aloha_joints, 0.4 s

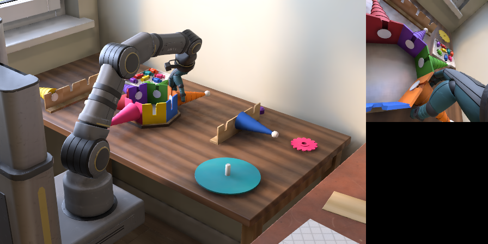R joints -13 32 -10 71 27 67 -69, 550 107 49, -8 -23 -97, 41 88 -24, 62, tips 13 2 105, 18 77 105, 3 76 105. Torso joints 307. Base. Camera -733 -1004 844, 67 57 -46, 65 -76 1
[-0.223, 0.558, -0.176, 1.243, 0.472, 1.163, -1.207, 0.77, 0.013, 0.002, 0.105, 0.018, 0.077, 0.105, 0.003, 0.076, 0.105, 0.307, 0.000, 0.000, 0.000]

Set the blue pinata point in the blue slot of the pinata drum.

[-0.208, 0.547, -0.187, 1.080, 0.459, 1.312, -1.113, 0.77, 0.012, 0.002, 0.105, 0.018, 0.077, 0.106, 0.003, 0.076, 0.105, 0.307, 0.000, 0.000, 0.000]
